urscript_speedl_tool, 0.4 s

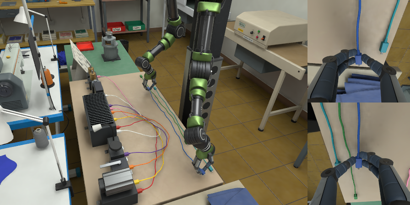R 0 923 1487, -6 100 6, -91 -3 -41, 8, tips 0 -14 145, 12 9 146, -12 12 147. L 272 922 751, 0 100 -9, 95 3 32, 9, tips 0 13 145, 12 -12 146, -12 -13 147. Base. Camera 1768, 2 58 82, 100 -4 0

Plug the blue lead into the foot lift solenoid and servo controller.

speedl(in_tool([-0.093, 0.100, -0.034, -0.08, 0.06, -0.62]), a=5) # right
rq_move(255) # right
set_thumb([0.000, 0.003, -0.001]) # right
set_index([0.000, 0.000, 0.000]) # right
set_middle([0.000, -0.001, -0.002]) # right
speedl(in_tool([0.198, -0.123, -0.076, 0.08, 0.07, 0.65]), a=5) # left
rq_move(255) # left
set_thumb([0.000, -0.007, -0.005]) # left
set_index([0.000, 0.006, -0.004]) # left
set_middle([0.000, 0.005, -0.004]) # left
set_base([0.000, 0.000, 0.000])
